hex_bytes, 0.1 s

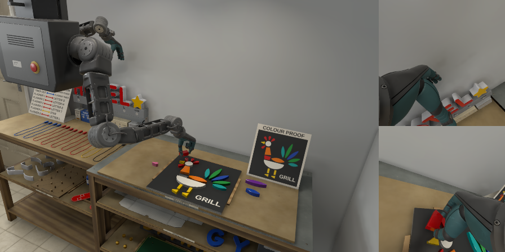R 28 662 1214, 0 100 0, 82 0 57, 21, tips 15 20 124, 14 69 125, 7 44 63, -10 42 56. L -437 256 1619, 0 100 0, -41 0 -91, 96, tips 15 12 123, 21 -106 124, 4 -106 125, -13 -107 122. Base. Camera 737, 3 38 92, 100 -7 0

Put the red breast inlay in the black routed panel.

69F76A80D8187F8A3DEE2800800800800800800800800800800800800800800800800800800000800800800800800800800800800800800800800800800
